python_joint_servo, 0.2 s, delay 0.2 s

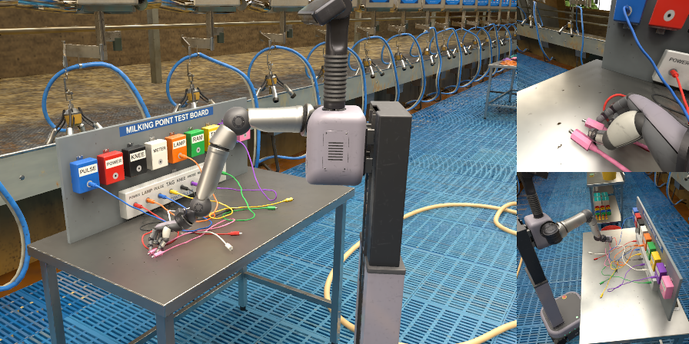R joints 98 -11 11 78 13 33 35, 599 32 812, 30 55 -78, 88 -48 0, 6, tips 13 26 104, 13 53 105, 5 37 62, -9 34 55. Torso joints 821. Base. Camera 120 1473 1530, 10 -95 -30, -100 -10 0
arm.servo_j([1.711, -0.198, 0.199, 1.370, 0.233, 0.581, 0.617])
arm.gripper.move(0.006)
arm.move_thumb(0.013, 0.026, 0.104)
arm.move_index(0.013, 0.053, 0.105)
arm.move_middle(0.005, 0.037, 0.062)
arm.move_ring(-0.009, 0.034, 0.055)
torso.move(0.821)
base.move(0.000, 0.000, 0.000)

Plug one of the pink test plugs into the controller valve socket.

arm.servo_j([1.696, -0.200, 0.196, 1.352, 0.233, 0.579, 0.615])
arm.gripper.move(0.008)
arm.move_thumb(0.013, 0.025, 0.104)
arm.move_index(0.013, 0.054, 0.105)
arm.move_middle(0.006, 0.036, 0.063)
